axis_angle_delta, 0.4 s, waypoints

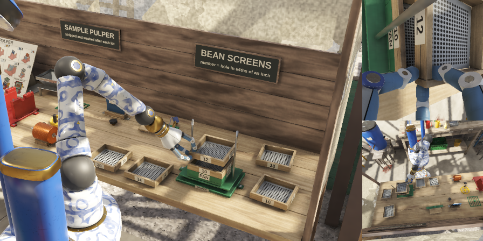R 481 -262 939, 27 -64 -71, -65 -67 35, 13, tips 0 -14 144, 13 8 145, -13 8 144. Base. Camera -932 -564 1859, 86 21 -47, 25 -97 3

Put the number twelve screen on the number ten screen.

position: 0.0 0.1 -0.5; rotation: -0.22 -0.85 0.48 0.3; gripper: 0.0; thumb: 0.0 1.4 -0.7; index: -2.4 -1.2 -1.7; middle: 2.1 -1.0 -1.3
base: 0.0 0.0 0.0
